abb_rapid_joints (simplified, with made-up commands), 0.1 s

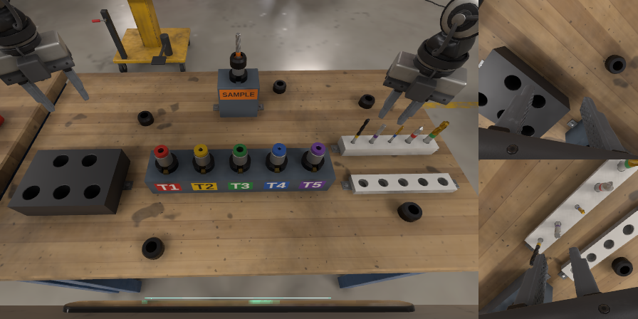R joints 99 59 -113 93 -86 74 -119, 464 -334 143, 0 1 -100, -48 -88 -1, 28. L joints 88 60 -93 86 -91 85 -124, 484 363 172, 0 0 -100, 50 -87 0, 58. Torso joints 477. Base. Head 0 57. Camera 110 0 517, 54 0 -84, 0 -100 0
T_ROB_R: MoveAbsJ [98.9,58.6,-113.3,92.6,-85.7,73.9,-118.7], v10, fine, tool0;
T_ROB_R: g_MoveTo 28.3;
T_ROB_L: MoveAbsJ [88.0,59.9,-92.9,85.6,-90.7,85.3,-124.5], v10, fine, tool0;
T_ROB_L: g_MoveTo 57.8;
Set_torso [477.5];
Set_base [0.0,0.0,0.0];
Set_head [-0.1,57.2];

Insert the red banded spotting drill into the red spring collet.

T_ROB_R: MoveAbsJ [97.3,61.4,-112.6,85.5,-85.0,74.1,-128.4], v300, fine, tool0;
Set_base [-0.2,0.0,0.0];
Set_head [0.0,57.1];
